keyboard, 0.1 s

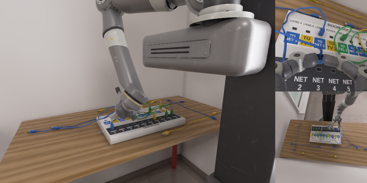R -76 299 757, -22 55 81, 86 -28 43, 7, tips 0 -18 159, 30 95 176, 0 12 161, -30 94 176. Base. Camera 404, 0 23 97, 100 1 0

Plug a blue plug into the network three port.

> x7 thumb 0 -4 3 index 0 -2 1 middle 0 5 4 ring 0 -3 1
